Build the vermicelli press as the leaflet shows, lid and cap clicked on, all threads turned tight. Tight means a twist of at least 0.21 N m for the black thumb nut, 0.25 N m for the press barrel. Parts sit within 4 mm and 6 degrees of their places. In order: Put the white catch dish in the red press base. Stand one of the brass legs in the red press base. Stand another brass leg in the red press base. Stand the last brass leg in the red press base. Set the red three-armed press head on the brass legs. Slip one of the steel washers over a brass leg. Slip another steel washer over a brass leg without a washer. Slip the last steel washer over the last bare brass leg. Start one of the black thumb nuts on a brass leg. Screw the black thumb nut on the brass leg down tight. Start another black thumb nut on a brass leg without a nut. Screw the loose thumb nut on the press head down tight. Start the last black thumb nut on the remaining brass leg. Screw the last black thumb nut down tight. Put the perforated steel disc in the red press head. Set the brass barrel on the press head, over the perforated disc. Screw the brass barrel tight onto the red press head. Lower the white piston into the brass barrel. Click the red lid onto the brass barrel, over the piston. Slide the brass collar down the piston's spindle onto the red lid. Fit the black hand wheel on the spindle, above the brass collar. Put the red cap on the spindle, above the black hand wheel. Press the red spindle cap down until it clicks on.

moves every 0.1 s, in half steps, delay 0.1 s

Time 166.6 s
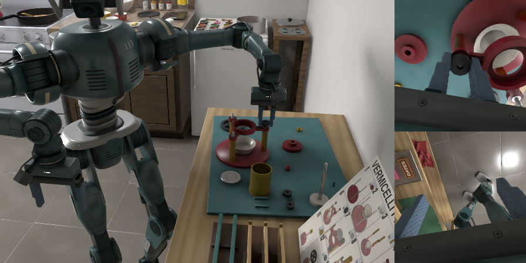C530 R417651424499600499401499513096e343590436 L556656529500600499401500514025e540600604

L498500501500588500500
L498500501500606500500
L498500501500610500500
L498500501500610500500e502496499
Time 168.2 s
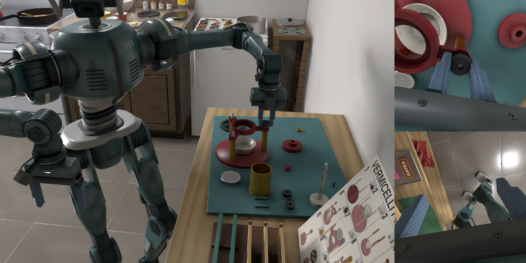C530 R417651424499600499401499513096e343590436 L556656529500600499599499490025e540600604

L497500499500610500500
L497498499500610500500
L497498499500610500500
L497498499500610500500
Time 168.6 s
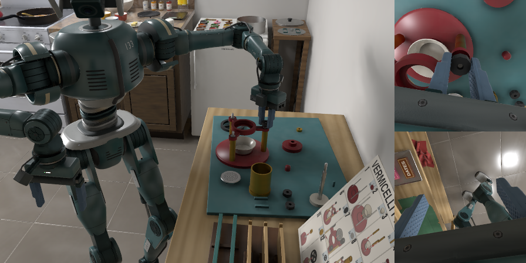C530 R417651424499600499401499513096e343590436 L556656529501600499560499420025e540600604

L497498499500608500500
L497498499500610500500
L497498499500610500500e502496499
L497498499500610500500
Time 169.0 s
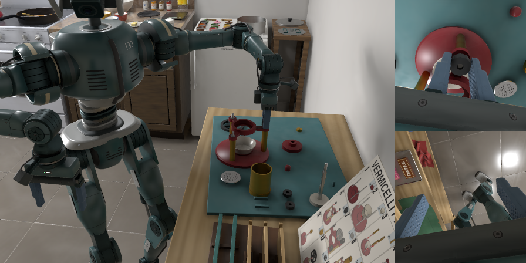C530 R417651424499600499401499513096e343590436 L556656529501600499483499402025e540600604

L497498499500610500500
L497498499501612502500
L497498499501604502510
L497498499500564500500
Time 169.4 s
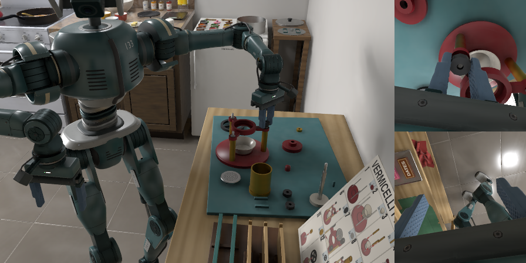C530 R417651424499600499401499513096e343590436 L556656529501600499416500445025e540600604

L500498500500524500500
hold
hold
hold
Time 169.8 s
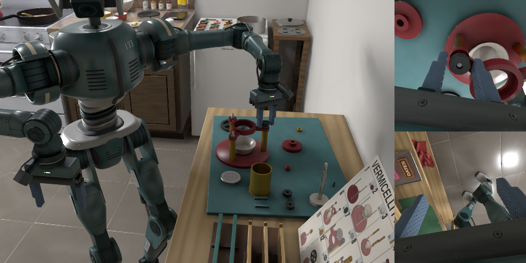C530 R417651424499600499401499513096e343590436 L556656529501600499407500463035e540600604

L500500500500454500500
Re498500501 L500500500500410500500e500494500
L500500500500394500500
L500500500500392500500
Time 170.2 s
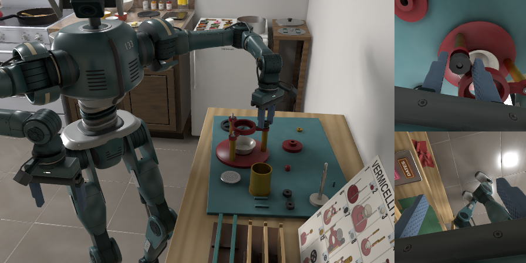C530 R417651424499600499401499513096e343590436 L556656529501600499431500428035e540600604

L500502500500390500500
L500502500500390500500
L500500500500392500500
L500498500500392500500
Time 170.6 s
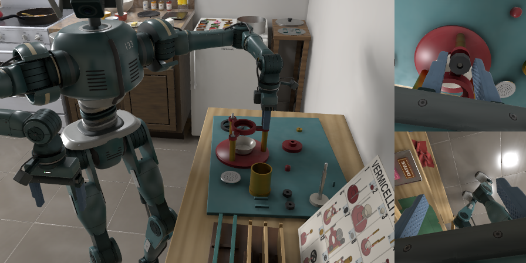C530 R417651424499600499401499513096e343590436 L556656529500600499506499400035e540600604

L500500500500392500500e501494502
L500500500500392500500
L500500500500392500500
L500500500500390500500
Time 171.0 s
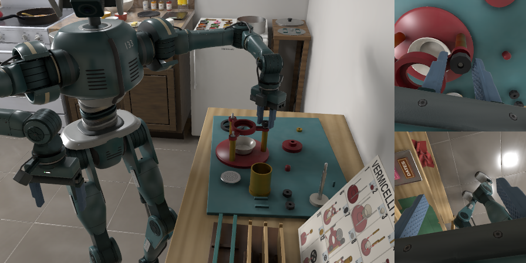C530 R417651424499600499401499513096e343590436 L556656529500600499576499435035e540599604

L500500500500392500500
L500500500500392500500
L500500500500390500500
Re498500501 L501500502500392500500e499494503
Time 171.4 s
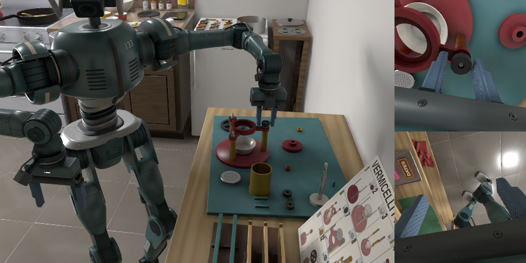C530 R417651424499600499401499513096e343590436 L556656529500600499599500511035e540600604

L501500502500392500500
L500500500500392500500
L500502500500392500500
L500500500502392499500
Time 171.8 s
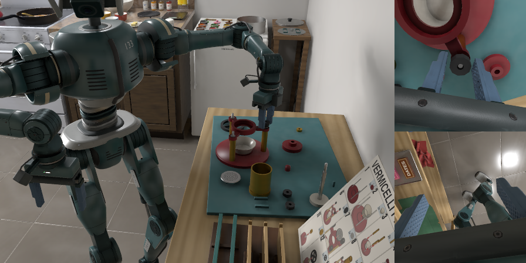C530 R417651424499600499401499513096e343590436 L556656529500600499560501580035e540600604

L500498500500392500500
L499500498500392500500
L500500500500392500500
Re498500501 L500500500500392500500e500494500
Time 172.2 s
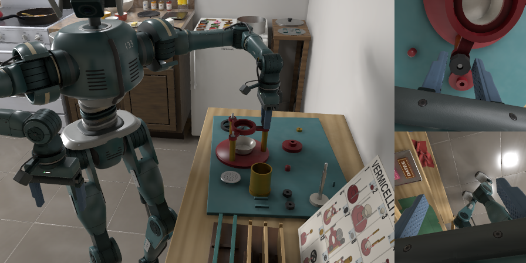C530 R417651424499600499401499513096e343590436 L556656529500600499484501599035e540600604

L500500500500392500500
L500500500500398500481
L500500500501436502500
L500500500500484500500
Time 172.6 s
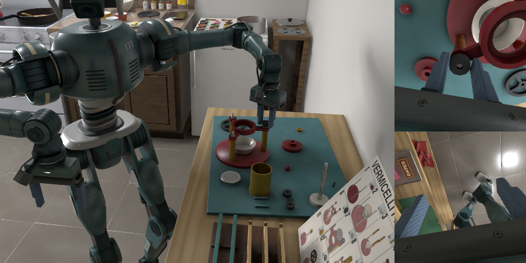C530 R417651424499600499401499513096e343590437 L556656529501600499421501561027e540600604

L500500500500542500500
L500500500500586500500
L500500500500606500500
L500500500500608500500
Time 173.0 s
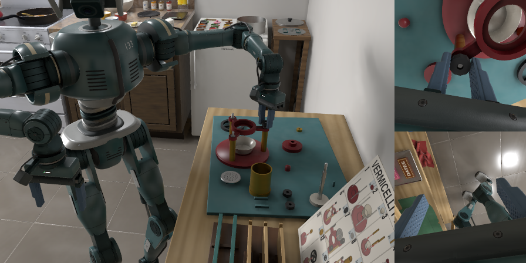C530 R417651424499600499401499513096e343590437 L556656529500600499449501586026e540600604

L500500500500608500500e501496502
Re502506499 L500500500500608500500
L500500500500608500500
L500500500500610500500
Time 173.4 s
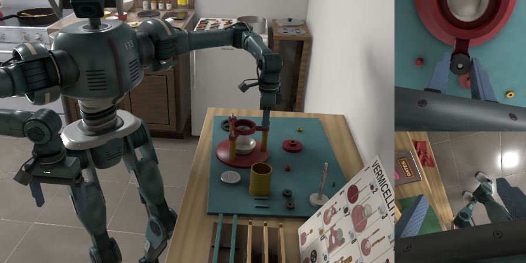C530 R417651424499600499401499513096e343590436 L556656529500600499528501596026e540600604

L500500500500608500500
L499500498500608500500e502494499
L499500498500608500500
L499500498500608500500
